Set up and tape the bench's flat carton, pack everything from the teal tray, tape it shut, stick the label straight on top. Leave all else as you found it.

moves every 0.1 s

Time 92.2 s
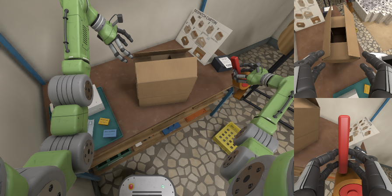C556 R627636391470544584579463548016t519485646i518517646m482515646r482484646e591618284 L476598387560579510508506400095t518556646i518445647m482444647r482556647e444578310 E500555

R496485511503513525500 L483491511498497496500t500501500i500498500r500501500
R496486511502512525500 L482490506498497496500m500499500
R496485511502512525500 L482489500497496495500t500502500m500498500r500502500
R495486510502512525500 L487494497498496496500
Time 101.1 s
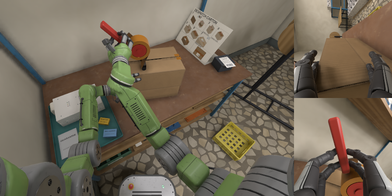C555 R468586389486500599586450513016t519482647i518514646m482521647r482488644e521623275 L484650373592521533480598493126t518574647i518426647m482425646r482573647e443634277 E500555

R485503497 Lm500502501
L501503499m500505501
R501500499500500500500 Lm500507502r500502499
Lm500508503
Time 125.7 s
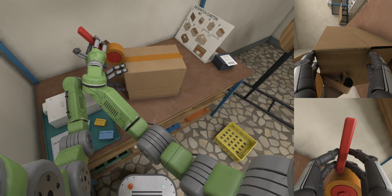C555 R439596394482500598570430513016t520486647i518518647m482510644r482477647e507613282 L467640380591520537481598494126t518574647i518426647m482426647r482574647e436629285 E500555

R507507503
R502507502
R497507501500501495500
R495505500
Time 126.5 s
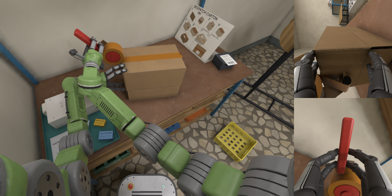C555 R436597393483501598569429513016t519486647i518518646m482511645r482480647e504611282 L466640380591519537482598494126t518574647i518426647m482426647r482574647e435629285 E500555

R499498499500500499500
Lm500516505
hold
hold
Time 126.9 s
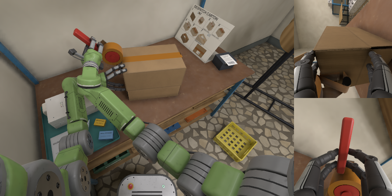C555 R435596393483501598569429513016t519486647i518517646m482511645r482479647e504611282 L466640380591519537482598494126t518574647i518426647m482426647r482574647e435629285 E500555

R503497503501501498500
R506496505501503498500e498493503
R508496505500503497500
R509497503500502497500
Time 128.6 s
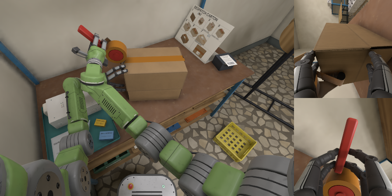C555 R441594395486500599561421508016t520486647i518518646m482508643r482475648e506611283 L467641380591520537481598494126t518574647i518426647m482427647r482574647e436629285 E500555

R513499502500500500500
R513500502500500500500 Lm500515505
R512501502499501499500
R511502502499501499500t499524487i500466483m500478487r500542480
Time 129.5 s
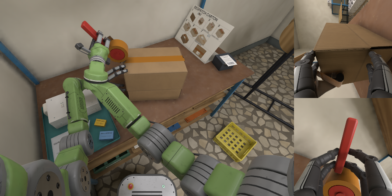C555 R445591395486499599568427509016t520486647i518518646m482508643r482475648e508612283 L467641380591520537481598493126t518574647i518426647m482426647r482574647e436629285 E500555

R497509503500503494500 Lm500514504
R489512504499505493500
R483512504500505491500
R479512503500504490500
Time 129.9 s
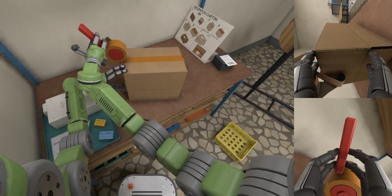C555 R440594397491500600565424506016t520486647i518518646m482509644r482477647e503609284 L466641380591520537482598493126t518574647i518426646m482426647r482574647e436629285 E500555

R480511500501502487500
R483509498501501485500m500474485r500539480
R489509498501500486500
R496505499501500488500
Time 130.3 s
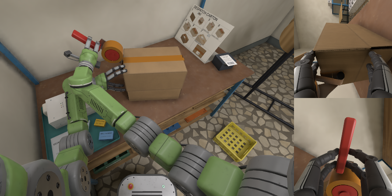C555 R433599396493500600551414504016t520486646i518518646m482510644r482478647e497605285 L466641380591519537482598493126t518574647i518426646m482426647r482574647e436629284 E500555

R502502500500500488500 Li500526506
R504500500500500488500
R508497501t498522488
R512493501501500497500
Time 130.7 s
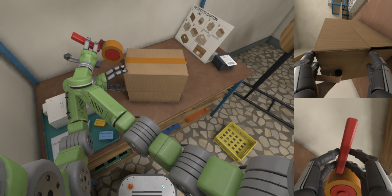C555 R433599396493501600542409504016t520487646i518519647m482509644r482477647e497605285 L466641380591520537482598493126t518574647i518425646m482429647r482574647e436629284 E500555

R515490502500500502500 Lm500511503
R516490501500501504500
R512493501500501502500 Li500527506m500510502
Lm500509502
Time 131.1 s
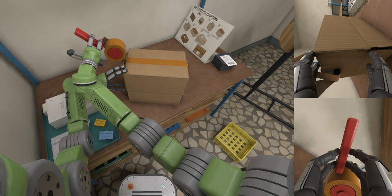C555 R437596396493500600549413504016t520487646i518519647m482509644r482477647e500607285 L466641380591520537481598493126t518574647i518425646m482429647r482574647e436629284 E500555

Li500528506
Lm500508503
R503500501500501496500 Lm500507503
R503501505500504499500
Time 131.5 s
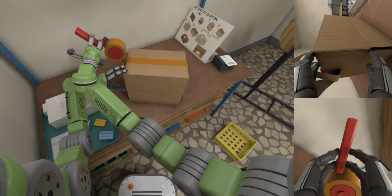C555 R438596397493500600549413504016t520487646i518519647m482509644r482477647e500607285 L466641380591520537481598493126t518574647i518425646m482429647r482574647e436629284 E500555

R503501510500508502500 Li500529507m500507503
R502501512500510505500 Lm500506502
R501500511500510505500 L499507498
R501500507500507503500 L500502497m500505502
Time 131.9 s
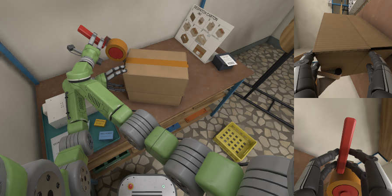C555 R439596401507500600557418496016t519486646i518518646m482511645r482479647e494600289 L466641380591519537482598493126t518574647i518425646m482429648r482574647e436629284 E500555

R501499503500504501500t499522489m500473484r500538481 L501497497i500530507m500505501
L503493498499501502500m500503501
L504491499499503503500m500499500
L505493499499505505500i500521504m500495498
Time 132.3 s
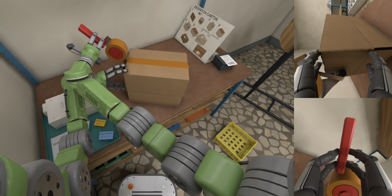C555 R439596402509501600557418495016t519486646i518518646m482511645r482479647e493598290 L467638379591522534480598492120t518574647i518438650m482431649r482574647e436628284 E500555

R501498499 L506496500498507506500i500516504m500495498
L507499500498508507500i500511502m500496498
L507501500498507507500i500507502
L506507499498504505500i500504501
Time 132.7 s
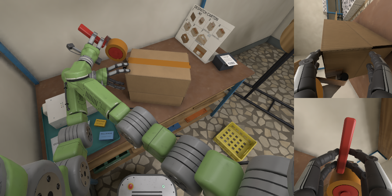C555 R439597402509501600557418495016t519486646i518518646m482511645r482479647e493597289 L469637379592528526472596493120t518574647i518438651m482427647r482574647e436624290 E500555

L505512499i500503501m500499500
L503516498i500503501
L502516498i500506502
L502512498i500510503
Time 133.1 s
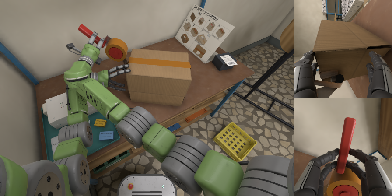C555 R439596402509501600557418495016t519486646i518518646m482511645r482479647e493598290 L469642380593529525472596493126t518574647i518422645m482422645r482574647e435624291 E500555

Rm500472483r500537481 Lm500503501
Li500516506m500506503
Li500518506m500508503
L502505498i500519507m500509504
Li500521507m500510504
Li500521507m500511504
R503499499 Li500522507m500512504
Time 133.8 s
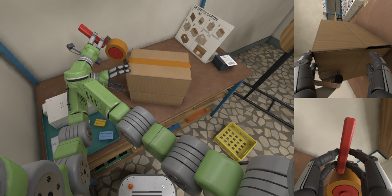C555 R439597402509501600557418495016t519486646i518518646m482511645r482479647e493598290 L469642380592529525472596493126t518574647i518421644m482421645r482574647e435624291 E500555

Li500523507m500513504
Li500524508m500513505
R501498499 Lm500514505
R501498499 Li500525507m500514505
R502496500500501501500 L502504498499501503500i500525507m500515505
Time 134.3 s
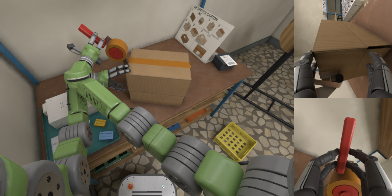C555 R439597402509501600557418495016t519486646i518518646m482511645r482479647e493598290 L469641380593529525472596493126t518574647i518423645m482423645r482574647e435624291 E500555

R505493502501502503500 L503500498498501504500i500526507
R507482502501502505500 L504497498498501505500m500515505
R509467501501501505500 L504494498498501506500
R512454499501501506500 L505493498499501506500
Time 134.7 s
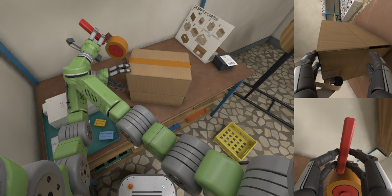C555 R441592402511500599562422493016t519486646i518518646m482511645r482479647e493596290 L470639380592531524470595492126t518574647i518429647m482429647r482574647e436623291 E500555

R516451498501501506500 L505491498499501505500m500508503
R522453496501500507500e508492500 L505490498499501505500i500513504m500503502e501498503
R530458495501500509500 L504489498499501505500i500508503m500500501
R537464495501500511500 L498489497499501504500i500503501m500492497
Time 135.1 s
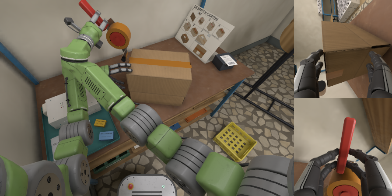C555 R447574402511501599570429493016t519486646i518518646m482511645r482479647e497595289 L471636379591536522465593491117t518574647i518441651m482436650r482574647e436622292 E500555

R540465494502500512500 L487489494499501503500i500497499m500491496
R537469494502501511500 L479490493500500503500i500488497m500492497
R530475495502501508500i500465482m500471482r500537482 L478492493500500502500i500485495m500495498
R520483496501501505500 L484495495i500487496
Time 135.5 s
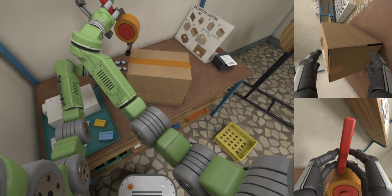C555 R462561400511501599581442491016t519486646i518518646m482511645r482479647e503597289 L464632377589540521461592491122t518574647i518436650m482428647r482574647e433620292 E500555

R510491498
hold
L502499499i500499499
R501499498
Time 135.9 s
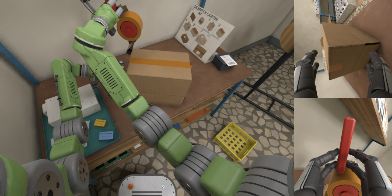C555 R465558400512501599583444491016t519486646i518518646m482511645r482479647e504597289 L461632377589540521461591491126t518574647i518426647m482426647r482574647e432620292 E500555

R501498497501500500500
hold
L502498498
L503498499
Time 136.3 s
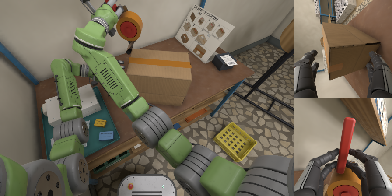C555 R465558399512500599583445490016t519486646i518518646m482511645r482479647e504597289 L462631377589540521461591491126t518574647i518426646m482426647r482574647e432620292 E500555

hold
hold
L501499498
R502499498500499499500 Lt500499500m500501500r500499500
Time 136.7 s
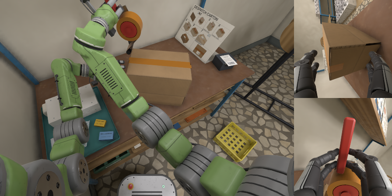C555 R465558399512500599583445490016t519486646i518518646m482511645r482479647e504597289 L462631377589540521461591491126t518574647i518426646m482426647r482574647e433620292 E500555

R508502497499496496500 L499496499499499501500
R517505496498492492500 L497492500497498502500t500498500i500502500m500502500r500499499
R528510494497487486500 L494486501495497503500t500497501i500505502m500505502r500496501
R536513492497483482500 L493482502494496503500t500499500i500501500m500501500r500500499
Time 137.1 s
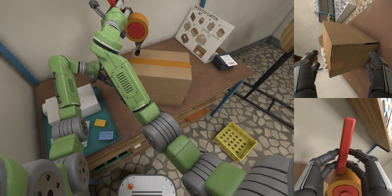C555 R472562398498503600575434503016t519486646i518518646m482511645r482479647e512603286 L460628377587544522459590485126t518571647i518429647m482430647r482571647e432618293 E500555

R540514491497480480500 L492481502494495503500t500499501i500503501m500503501r500498501
R541513490497479480500t500521489i499466482m499471481r499537482 L491481502493495503500t500493502i500511503m500511503r500489503
R540513491497479479500 L490481502493495504500t500498499i500502499m500501499r500498499
R539514491496480479500 L489480502493495504500t500495501i500507502m500507502r500492502
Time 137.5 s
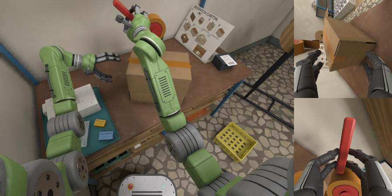C555 R487568395472511595550417525016t520486646i518518646m482510644r482479647e529610281 L455621379583550523456586473117t518567648i518435648m482435648r482565648e430613295 E500555

R538514492496480479500 L489481502493495504500t500503498i500495498m500494498r500505498
R538514492496479479500 L490481503493496503500t500499500i500501500m500500499r500499500
R539514492497479479500 L491481503493496503500t500492502i500512502m500512502r500488502
R539514491497479479500 L491481502493495503500t500497500i500500499m500500499r500500499
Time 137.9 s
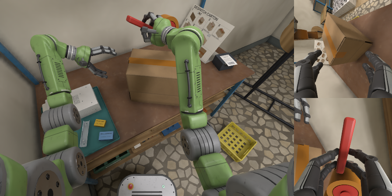C555 R502575392451527583516409538016t520486646i518518646m482510644r482478647e541609281 L451613381580556523455580462107t518563649i518440649m482440649r482560649e428606298 E500555

R539513492496479479500 L491481502493495504500t500496500i500502500m500502500r500498500
R538512492496479479500 L491481502494495504500t500492500i500508501m500508501r500492501
R538513492496479479500 L491481502494495504500t500500498i500498498m500499498r500501498
R538514492496479479500 L490481502493495503500t500497500i500505500m500505500r500495500
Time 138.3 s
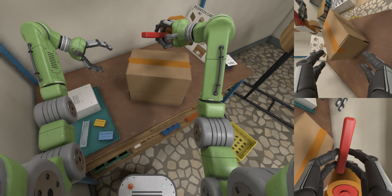C555 R517582388440546565479412542016t520486646i518518646m482510644r482478647e550603286 L446606382575562523454574451102t518560648i518442649m482442648r482558648e426598301 E500555

R538513492496479479500 L490481502493496503500t500504498i500493497m500493497r500507497
R538514492497479478500 L490481502493496504500t500498500i500500499m500500499r500500499
R537513492497479478500 L491481502493495504500t500501499i500498499m500498499r500502499
R537513492497480479500 L491481502493495504500t500499500
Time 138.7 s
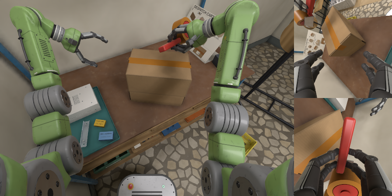C556 R530588385439564547448423536016t520486646i518518646m482510644r482478647e558593293 L443600383571567521454567442103t518559647i518440647m482440647r482560647e425588304 E500555

R537512492496480479500 L490481502493495504500i500500499m500501500r500500499
R537514492496480479500 L490481502493495503500t500498500
R536513492497479478500 L490481502493495503500t500498500i500502500m500503500r500498500
R536513491497479478500 L490481502494495504500t500492500i500510501m500510501r500490501
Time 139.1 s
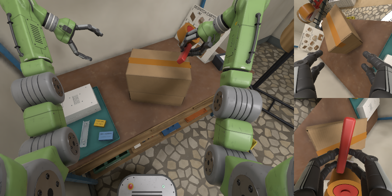C556 R546596382451584524417446517016t520486646i518518646m482511644r482479647e562582299 L438592385566573518456557431101t518558647i518441647m482442647r482559647e423577307 E500555

R535512491497480479500 L490481502494495504500t500498500i500503500m500502500r500497500
R535513491497480479500 L490481502493495504500t500496501i500508501m500507501r500491501
R535513491498480479500 L490480502493495503500t500503500i500499500m500498499r500501500
R535514491498480479500 L490481501493495503500t500501500i500503500m500502500r500497500
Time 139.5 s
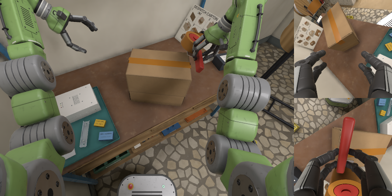C556 R561602378472596509404472493016t520486646i518518646m482511644r482479647e563574303 L433585387562577515458548423092t518555647i518447647m482447647r482552647e422565309 E500555

R535514491497480479500i500467484m500470481 L490481501494495504500t500494500i500512500m500511500r500489500
R534513491497480479500 L490481502494495504500t500499499i500499499m500499499r500501499
R529511492498482482500 L492483502494496503500t500499499i500497499m500498499
R522509493499486486500t499521490i500467483m500469479 L493487500495497503500
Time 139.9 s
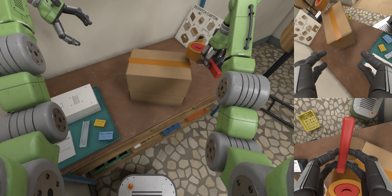C556 R575608375496600499405496468016t520486646i518518646m482511645r482480647e562572304 L429578388557581511461539416088t518553646i518449647m482448647r482551647e421552312 E500555

R513505495500492491500 L496492499498498502500i500497500r500503500
hold
R501497498
hold
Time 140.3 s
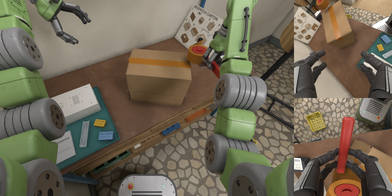C556 R577610375502600499407501464016t519486646i518518646m482512645r482480647e562574304 L428577388556582511462537415090t518553646i518447647m482448646r482553647e421549313 E500555

hold
hold
R500498498502500501500 L501499497
R499498498
hold
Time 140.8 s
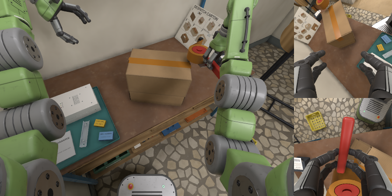C556 R577609375502600499407501464016t519486646i518518646m482512645r482480647e562575304 L428577388556582511462537415090t518553646i518447647m482448646r482553647e421549313 E500555

R499498498501500501500
L500500497
hold
B501499501
B503493504
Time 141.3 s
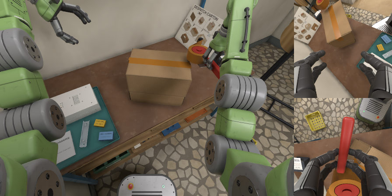C556 R577609375501600499407501464016t519486646i518518646m482512645r482480647e562574304 L428577388556582511462537415090t518553646i518447647m482448646r482553647e421549313 E500555

B506483509
L503499498 B509471514
Ri500467484m500468478r500535482 B513462519
B517453524
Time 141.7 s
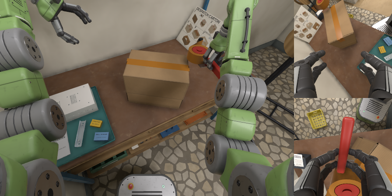C555 R578609375502600499407501464016t519486646i518518646m482512645r482480647e564575304 L429577389556582511462538416090t518553646i518447647m482448646r482553647e423549313 E500555

B520446528
B522440531
B524437533
B525434535
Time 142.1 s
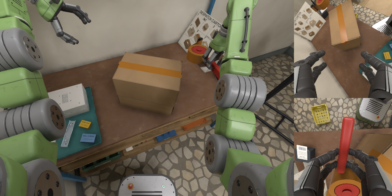C555 R577610375501600499407501464016t519486646i518518646m482512645r482480647e559575302 L428577388556582511462537415090t518553646i518447647m482448646r482553647e419549313 E500555

B525433536
B524434535
B524437533
B522441531
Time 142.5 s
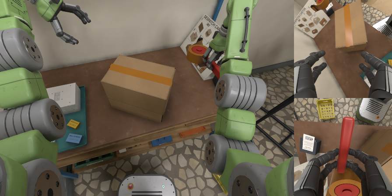C555 R577610375501600499407501464016t519486646i518518646m482512645r482480647e559574302 L428577388556582511462537415090t518553646i518447647m482448646r482553647e418549313 E500555

B520447528
B517454524
B514463519
B509472514
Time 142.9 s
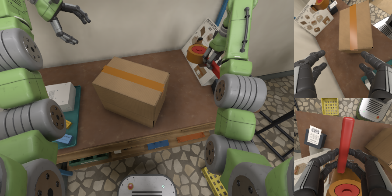C556 R576610374501600499407500464016t519486646i518518646m482512645r482480647e559574302 L428577388556582511462537415090t518553646i518447647m482448646r482553647e419549312 E500555

B506483509
Rm500467477
hold
hold
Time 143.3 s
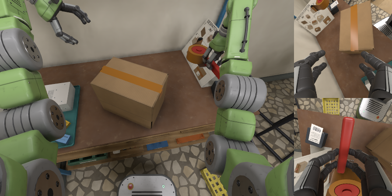C556 R576610374501600499407501464016t519486646i518518646m482512645r482480647e561574303 L428577388556582511462537415090t518553646i518447647m482448646r482553647e420549312 E500555

hold
hold
hold
hold
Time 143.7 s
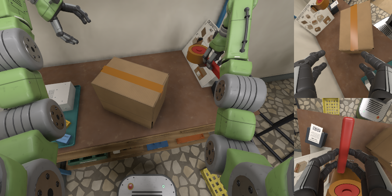C556 R577610374501600499407501464016t519486646i518518646m482512645r482480647e562574304 L428577388556582511462537415090t518553646i518447647m482448646r482553647e421549313 E500555

hold
hold
R499499498 L499501497
R500510498 L500511497
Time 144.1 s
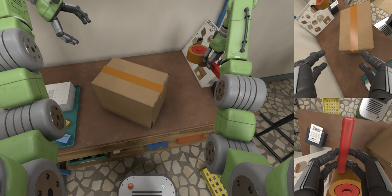C556 R577610375501600499407501464016t519486646i518518646m482512645r482480647e562575304 L428577388556582511462537415090t518553646i518447647m482448646r482553647e421549313 E500555

R501523498e500518500 L501524497e500510502
R502538497 L501540498
R502547497 L501549498
R502553497 L500555497
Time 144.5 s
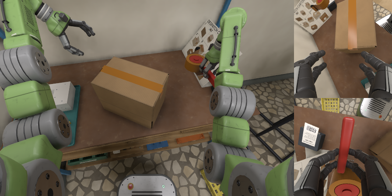C556 R578627374501600499407501464016t519486646i518518646m482512645r482480647e562585302 L428594388556582511462537415090t518553646i518447647m482448646r482553647e421559311 E500555

R502553498t499520491m499467476r499535482e500532495 L500555497
R502553497 L500555497
R502552497 L500553497
R502543497 L500544497
